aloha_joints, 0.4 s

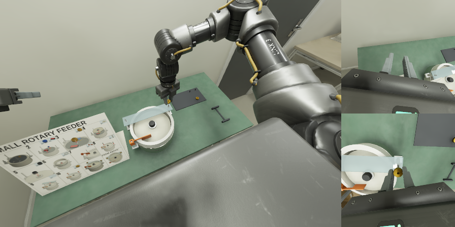R joints 105 24 -112 111 -71 7 -20, 486 -177 1004, 0 0 -100, 26 -97 0, 24. L joints 118 64 -108 119 -50 -12 -59, 589 329 1168, 67 -28 -68, -39 -92 0, 27. Torso joints 795. Base. Camera 115 -28 1478, 51 -22 -83, -40 -92 0
[2.054, 1.116, -1.892, 2.082, -0.878, -0.205, -1.025, 0.24, 1.835, 0.425, -1.956, 1.935, -1.231, 0.130, -0.348, 0.22, 0.795, 0.000, 0.000, 0.000]

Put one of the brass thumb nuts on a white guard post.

[2.054, 1.117, -1.892, 2.083, -0.878, -0.205, -1.025, 0.24, 1.798, 0.421, -1.969, 1.922, -1.217, 0.094, -0.356, 0.00, 0.795, 0.000, 0.000, 0.000]
